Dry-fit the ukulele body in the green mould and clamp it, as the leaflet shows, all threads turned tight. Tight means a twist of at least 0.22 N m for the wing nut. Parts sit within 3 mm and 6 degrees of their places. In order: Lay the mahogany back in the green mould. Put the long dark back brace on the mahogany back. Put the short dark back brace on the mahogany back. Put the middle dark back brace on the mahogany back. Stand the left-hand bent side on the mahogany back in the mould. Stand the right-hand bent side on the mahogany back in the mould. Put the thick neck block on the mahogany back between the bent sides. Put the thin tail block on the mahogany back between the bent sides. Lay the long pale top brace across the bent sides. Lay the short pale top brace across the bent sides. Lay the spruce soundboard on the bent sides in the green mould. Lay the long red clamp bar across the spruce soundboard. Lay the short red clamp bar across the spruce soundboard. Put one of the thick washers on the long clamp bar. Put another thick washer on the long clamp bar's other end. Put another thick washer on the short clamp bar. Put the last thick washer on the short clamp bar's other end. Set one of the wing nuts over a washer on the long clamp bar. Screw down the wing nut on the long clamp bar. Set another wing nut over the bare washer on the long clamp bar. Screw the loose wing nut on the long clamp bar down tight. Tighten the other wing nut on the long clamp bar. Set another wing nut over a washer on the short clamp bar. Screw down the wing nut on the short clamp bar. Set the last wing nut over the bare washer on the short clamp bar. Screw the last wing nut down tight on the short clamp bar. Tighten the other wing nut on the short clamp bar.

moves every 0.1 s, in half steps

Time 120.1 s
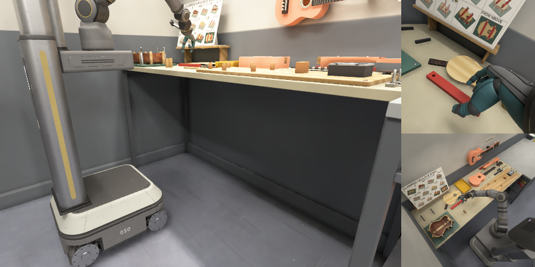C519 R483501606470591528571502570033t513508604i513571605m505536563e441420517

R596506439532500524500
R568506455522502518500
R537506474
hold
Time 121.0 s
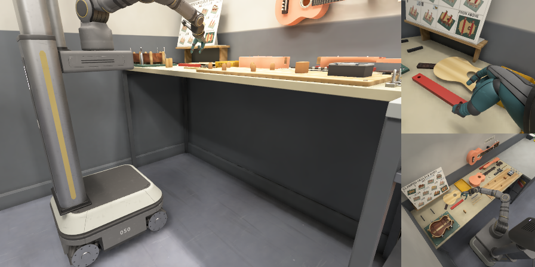C519 R494501599462584539571500570033t513508604i513571605m505536563e450445499

B491506500
B479514500
B466522501
B457528501
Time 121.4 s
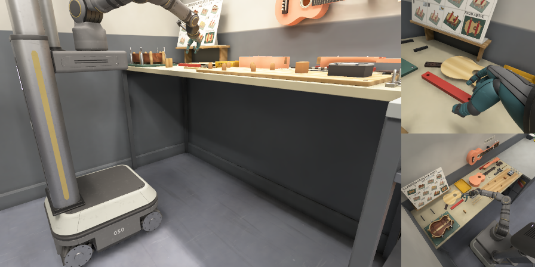C519 R485502598461584539571500570033t513508604i513571605m505536563e440445499

B453531500
B455530500
B460526501
B470519501
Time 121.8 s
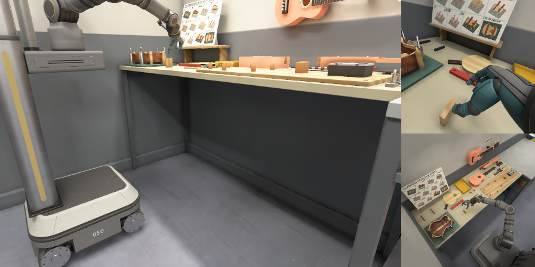C519 R461501596462584539571500570033t513508604i513571605m505536563e417444497

B482511500
hold
hold
hold
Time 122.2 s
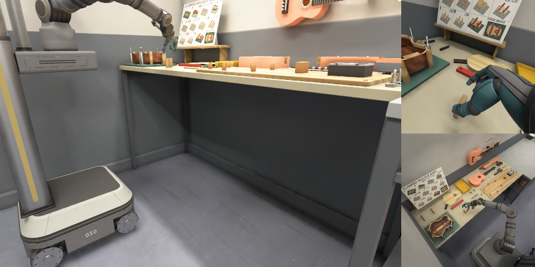C519 R456501596462584539571500570033t513508604i513571605m505536563e412445496

hold
hold
hold
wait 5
R499506497500510500500
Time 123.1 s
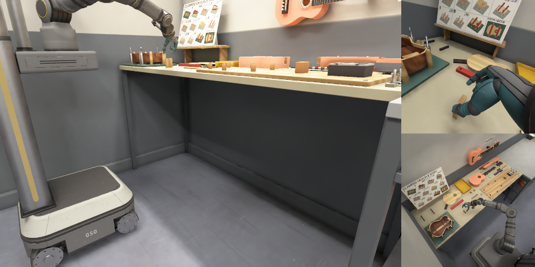C519 R456501596462584539571500570033t513508604i513571605m505536563e412444496

R498514496500518500500e495490492
R498534496500518500500e498502492
R498552499500514500500e504526493
R498564499e508540495
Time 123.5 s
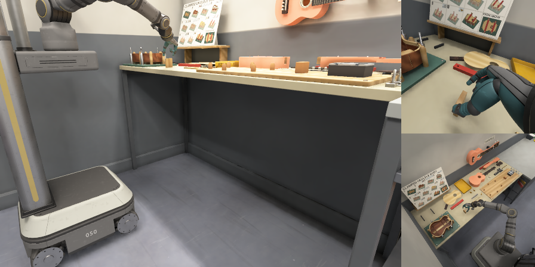C519 R456506595465584542577500564033t513508604i513571605m505536563e412445495

R499566502e510550499
R499556502
R500542500
R500524500
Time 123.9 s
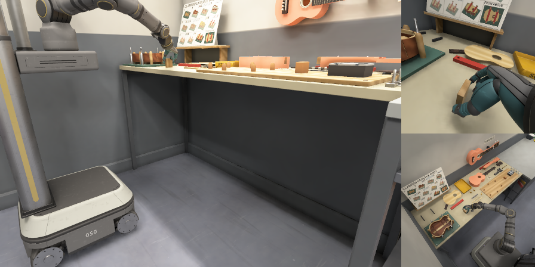C519 R456515595465584542578500563033t513508604i513571605m505536563e413452495

hold
R500504500
hold
hold
